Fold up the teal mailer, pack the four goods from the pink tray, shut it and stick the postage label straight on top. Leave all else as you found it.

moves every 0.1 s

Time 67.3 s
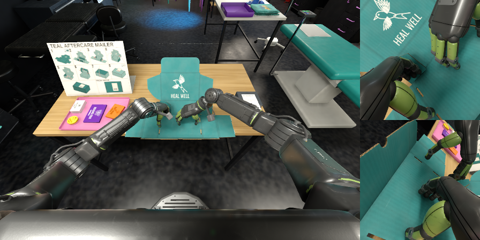C555 R513651355499600501400499503076t515502624i521592625m504592625r487593622l472595607e583589300 L478645358500600500462500408076t516499624i521408626m504408625r487407622l472406607e416604283 E500554

L483493496500518500500i501499500
Rm500497501 L483493496500518500500
L481494497500518500500
Rt500506501 L479495499500518500500
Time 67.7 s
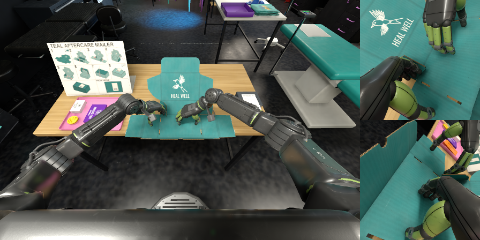C555 R514651355499600501400499503076t515502624i521592625m504592625r487593622l472595607e584589300 L470643356499600500438499421076t516499624i522407626m504408625r487407622l472406607e406598282 E500554

L475496501500518499500
L469498502500517499500i499500500
Rt500505500m500498500 L460501498500512500500
L454502492500506500500i500501500
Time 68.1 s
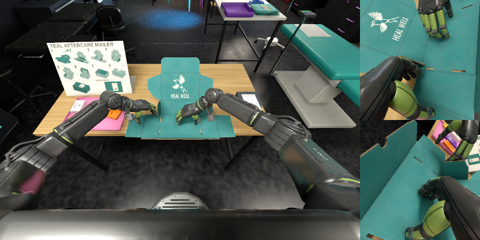C555 R514651355499600501400499503076t515502625i521592625m504591625r487593622l472595607e584589299 L456643356500600500423500436076t516499624i521407626m504408625r487407622l472406607e398592280 E500554

Rm500499500 L455503480500499500500e470487473
L461502469500492500500
L472502459500488500500
L482501452499486500500
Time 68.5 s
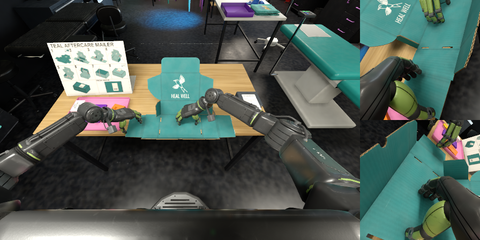C555 R514651355499600501400499503076t515501624i521592625m504591625r487593622l472595607e584589299 L441644342500600500432500427076t516499624i521408626m504408625r487407622l472406607e385587265 E500554

L492502449499485500500
Rm500500501 L499504448500485500500
L506505448500487500500
L513506452499488500500
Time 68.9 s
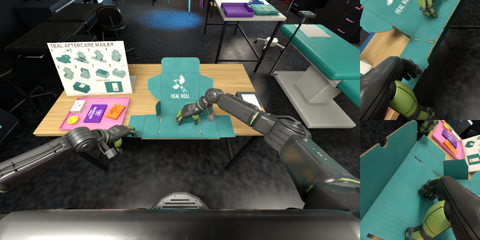C554 R514651355499600501400499503076t515502624i521592625m504592625r487593622l472595607e584589300 L441646320500600501448501415076t516499624i521408626m504408625r487407622l472406607e376579249 E500554

L528508468499489500500
Rt500504500 L539508486499491500500
L529505507500495500500
L511501523
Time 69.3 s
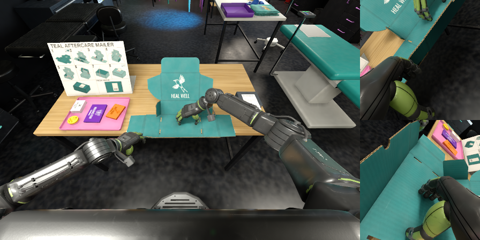C554 R514652355499600501400498503075t514502624i521592625m504591625r487593622l472595607e584589300 L452648317500600501458501409075t516499624i521409626m503409625r487407622l472406607e382591247 E500554

Rt501504501m500501501 L505499529499500500500
Rm500502501 L507497530499499500500m502499500
L512493527500497501500i499499500
Rm500503500 L517491523500495501500
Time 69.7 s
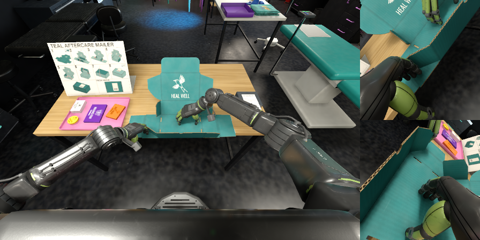C554 R514651355499600501400499503075t514502625i521592625m504590625r487593622l472595607e584589300 L454648328500600500461500408075t516499624i521409626m504408625r487407622l472406607e388597255 E500554

Rt501504500 L523491519500493500500m501499500
Rm500503500 L526493514500491500500i500498499
Rm500503500 L528496508500490500500m499500500
Rt502503500 L530497504500491500500
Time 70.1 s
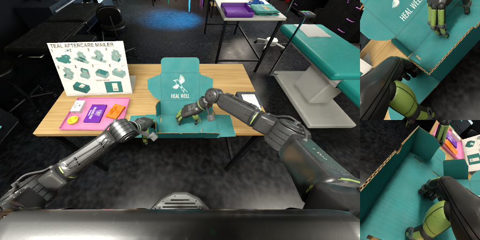C555 R514652355499600501400499503075t515502624i521592625m504591625r487593622l472595607e584589300 L466645334501600500475500403076t516499624i520407625m504407625r487407622l472406607e399605263 E500554

Rm500504501 L530499498500491501500i501499500
L530500493500491501500
Rm499504501 L527501488500491500500i501500500
Rt502502501 L524503485500491500500
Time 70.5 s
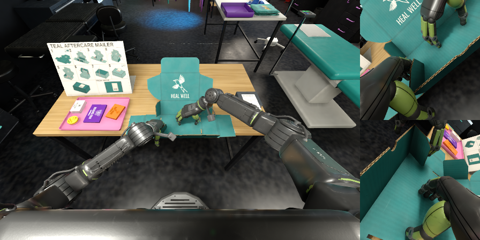C555 R514652355499600501400499503075t515503624i521592625m504592625r487593622l472595607e584589300 L478646331500600500488500401077t516499624i521407625m504407625r487407622l472406607e412613265 E500554

L520504482500490500500e521512496
L516505481500491500500i501501500
Rt502501501 L509503488
L504501495500499500500
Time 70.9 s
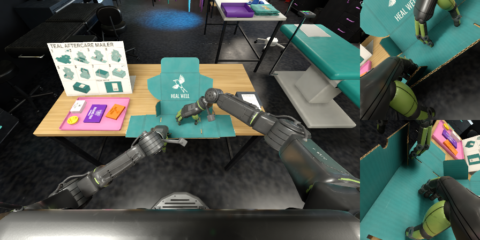C554 R514651355499600501400499503075t515502625i521592625m504593625r487593622l472595607e583589300 L484647325500600500498500400077t516499624i521407625m504407625r487407622l472406607e419617263 E500554

Rt502501500 Li500502501
hold
Rt502501500
Rt502501500m500503501
